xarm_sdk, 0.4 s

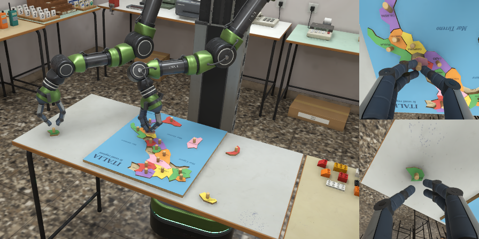R 529 -519 64, 5 12 -99, -65 76 5, 15, tips 0 -17 145, 12 16 147, -12 16 147. L 422 -141 73, -3 -4 -100, 21 98 -5, 3, tips 0 11 145, 12 -12 147, -12 -7 146. Base. Camera 1589 337 828, -83 -25 -49, -33 94 6
right.set_servo_cartesian([529.4, -518.7, 63.6, 176.8, 6.5, -139.5])
right.set_gripper_position(104)
right.move_thumb(0.0, -16.6, 145.3)
right.move_index(11.5, 16.1, 147.0)
right.move_middle(-11.5, 15.6, 146.6)
left.set_servo_cartesian([421.7, -141.0, 73.3, -177.2, -1.4, 167.7])
left.set_gripper_position(21)
left.move_thumb(0.0, 11.0, 145.4)
left.move_index(11.5, -11.7, 147.5)
left.move_middle(-11.5, -6.8, 145.6)
base.move(0.0, 0.0, 0.0)

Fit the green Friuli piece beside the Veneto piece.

right.set_servo_cartesian([527.4, -526.6, 63.1, 177.1, 6.6, -139.8])
right.set_gripper_position(101)
right.move_thumb(0.0, -16.7, 145.2)
right.move_index(11.5, 16.4, 147.1)
right.move_middle(-11.5, 15.7, 146.6)
left.set_servo_cartesian([421.4, -149.2, 72.9, -177.3, -1.7, 167.9])
left.set_gripper_position(0)
left.move_thumb(0.0, 8.5, 144.0)
left.move_index(11.5, -6.7, 145.5)
